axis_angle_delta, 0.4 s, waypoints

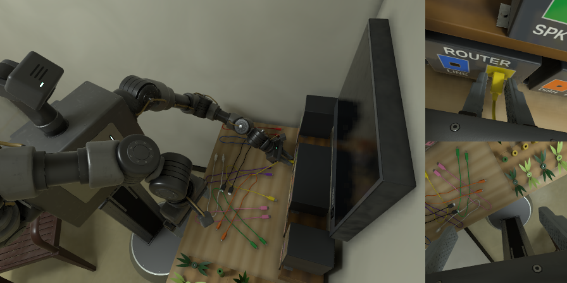R 455 35 467, 0 0 -100, 0 -100 0, 110. L 544 557 54, 72 21 -66, 29 -96 0, 25. Base. Camera 692 -75 1084, -42 43 -80, 82 55 -13

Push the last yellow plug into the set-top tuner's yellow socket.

right position: 0.0 0.1 0.0
left position: -0.6 -0.2 0.5; rotation: 0.42 -0.69 -0.59 0.1
